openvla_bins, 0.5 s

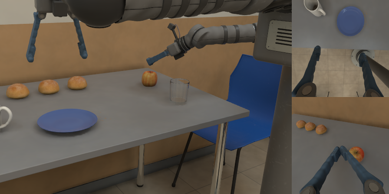R 21 -160 1488, -79 35 50, 42 -29 86, 0. L -233 -111 881, -11 87 48, 90 -11 42, 124. Camera 479, 4 -94 -33

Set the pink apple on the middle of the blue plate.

148 141 174 125 140 129 198 128 128 128 128 128 128 255
